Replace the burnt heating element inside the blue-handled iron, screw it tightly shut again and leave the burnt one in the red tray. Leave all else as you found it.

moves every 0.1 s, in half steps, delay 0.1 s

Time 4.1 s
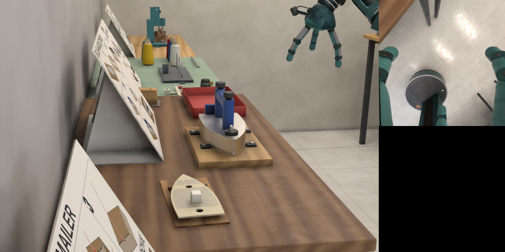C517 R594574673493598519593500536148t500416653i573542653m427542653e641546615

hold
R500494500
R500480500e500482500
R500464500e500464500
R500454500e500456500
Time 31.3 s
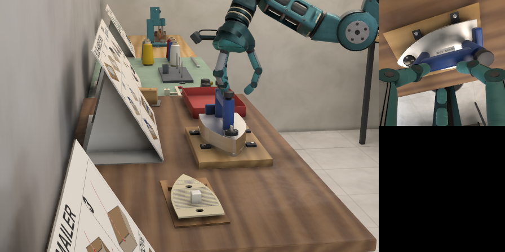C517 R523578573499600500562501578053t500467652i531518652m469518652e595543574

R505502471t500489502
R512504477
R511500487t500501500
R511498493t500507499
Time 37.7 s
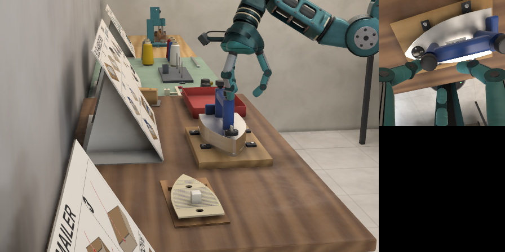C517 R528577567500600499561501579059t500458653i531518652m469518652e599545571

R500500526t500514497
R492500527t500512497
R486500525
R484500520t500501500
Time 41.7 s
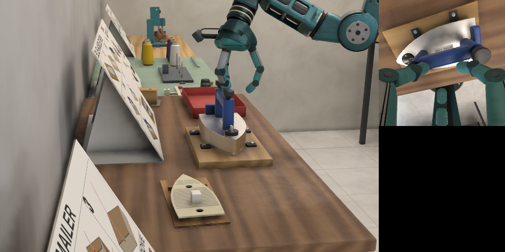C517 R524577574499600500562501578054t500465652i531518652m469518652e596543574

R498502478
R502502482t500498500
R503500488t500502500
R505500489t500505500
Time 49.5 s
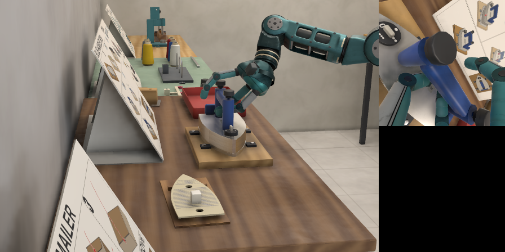C517 R516591576426567491456463582030t500490653i543525652m491505652e613552574

Rt500501499
hold
Ri490494500
Ri488493502
Ri486492501
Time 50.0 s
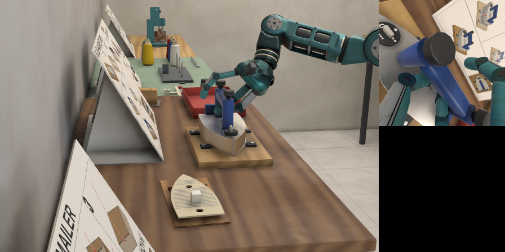C517 R515591576426567491456463582029t500490652i541524653m491505652e612552574

Ri486492500
Rt500500501i484491498
Ri485491497
Rt500500501i485491496
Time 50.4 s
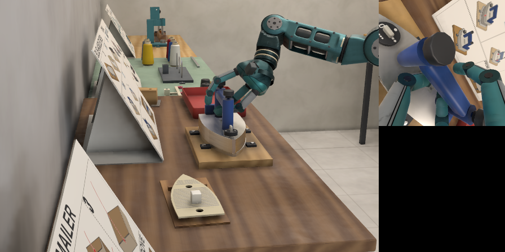C517 R515591576426567491456463582015t500490652i523514653m491505652e612552574

R500500500i485491495
Rt500501499i485492494
Rt500502498
Rt500503497i486492493
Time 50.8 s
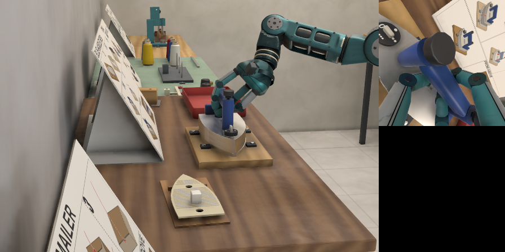C517 R515591576426567491456463582002t500489653i507504649m491505652e612552574

Rt500503497i486492493
Ri486492492
Rt500502501i505503503m503498500
Rt500503501i507504504m505497500
Rt500504501
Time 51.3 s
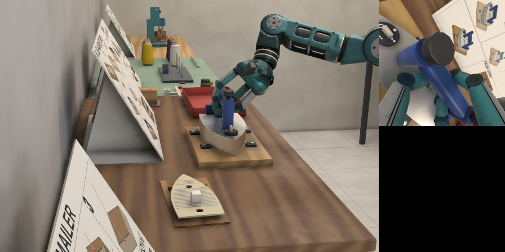C517 R515591576426567491456462582002t500489653i506504650m491505653e612552574

Rt500506500m504498500
Rt500513492i485491490m516490488
Rt500523484i472484479m528484475
Rt500521485i475486481m526485477
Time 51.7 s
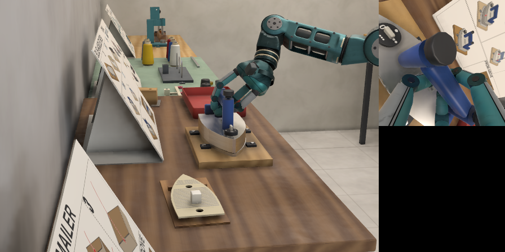C517 R515591576426567491456463582000t500493652i507504650m495503652e612552574

Rt500523484i474485479m529483474
R500496500t500526481i471483474m532482469
R500492500t500528478i468482470m535480464
R500488500t500531475i466480465m537478459
R500484500t500526480i470483473m533481467
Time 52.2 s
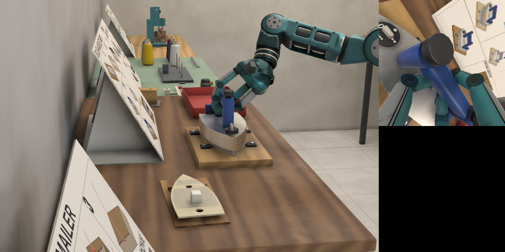C517 R515590576426567491456463582000t500494651i506503649m495503652e612552574

R500484500t500522485i475485480m529483474
R502488500t500525482i472484475m532481469
Rt500528478i468482470m535480464
Rt500531475i466480465m538478458
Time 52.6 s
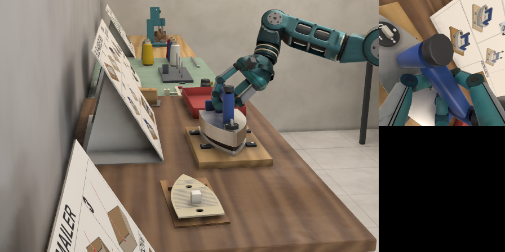C517 R515588576426567491456463582000t500494651i506503649m495503652e612552574

hold
R500496500
R500492500
R500486498
R501476494
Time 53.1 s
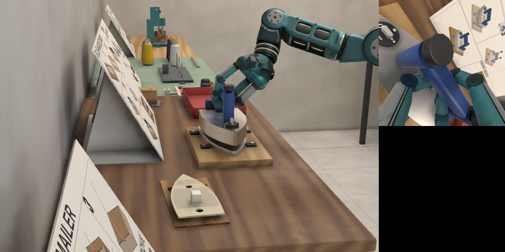C517 R515587576426567491456463582000t500494651i505503649m495503652e612552574

R503464488
R505454471500500498500
R507448451
R511450427500500498500
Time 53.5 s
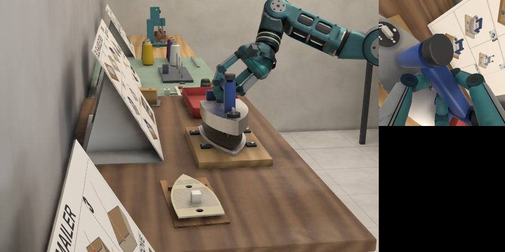C517 R516579571427567491456463582000t500494651i505503649m495503652e612551573

R513458408
R513472398500500498500
R514488394
R514504394
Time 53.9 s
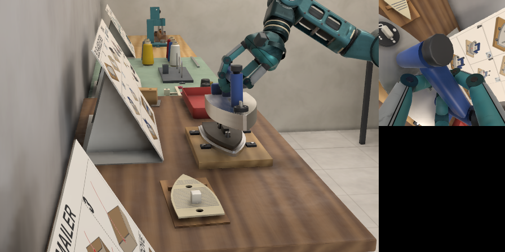C517 R518571551428568492456464582000t500494651i505503649m495503652e612552566

R514518394500498502500
R515532398
R515544404500500502500
R512554413500500504500
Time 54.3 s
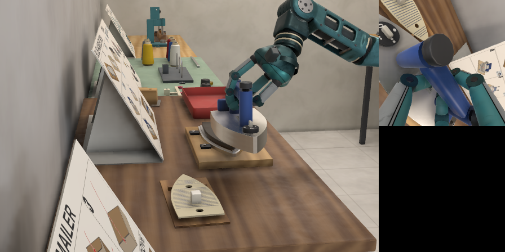C517 R521577528427568492456463582000t500494651i505503649m495503652e616554559

R511562425498500504500
R509562445
R507556465
R502546484
